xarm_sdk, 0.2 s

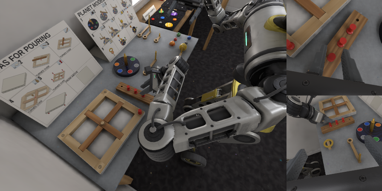R 362 -190 263, 26 85 -46, 95 -30 -1, 110. L 426 145 79, 62 19 -76, 29 -96 0, 29. Base. Camera 279 488 604, 22 -50 -84, -93 -36 -2
right.set_servo_cartesian([362.4, -190.4, 262.6, -178.9, -62.7, 71.7])
right.set_gripper_position(850)
left.set_servo_cartesian([426.1, 144.6, 78.8, 180.0, -40.4, 16.9])
left.set_gripper_position(221)
base.move(0.0, 0.0, 0.0)

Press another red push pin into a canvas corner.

right.set_servo_cartesian([362.4, -190.5, 262.5, -178.9, -62.7, 71.6])
left.set_servo_cartesian([426.3, 144.7, 78.8, 179.9, -40.4, 17.0])
base.move(0.0, -0.1, 0.0)
